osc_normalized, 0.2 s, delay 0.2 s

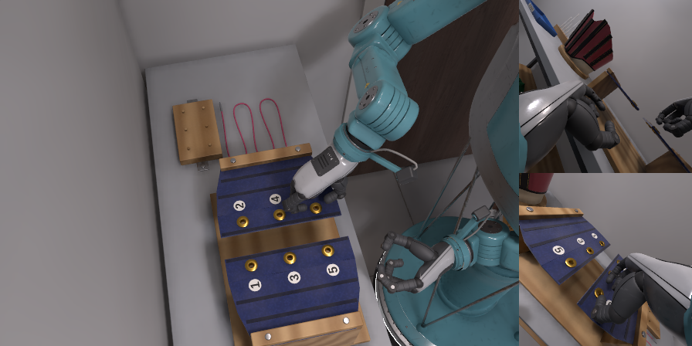R 462 -52 892, 0 0 -100, 100 8 0, 17, tips 17 24 106, 17 69 107, 7 43 74. L 373 37 822, 83 -54 10, -54 -84 0, 15, tips 18 -26 107, 17 -68 107, 6 -43 75. Base. Camera 636 326 1674, -11 -51 -85, -97 25 -3

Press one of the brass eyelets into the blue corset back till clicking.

[0.157, -0.034, 0.056, 0.000, 0.001, 0.025, 0.64, 0.000, 0.000, 0.000, 0.000, 0.000, 0.000, 0.000, 0.000, 0.000, 0.000, 0.000, 0.000, 0.000, 0.000, 0.000, 0.69, 0.000, 0.000, 0.000, 0.000, 0.000, 0.000, 0.000, 0.000, 0.000, 0.000, 0.000, 0.000]
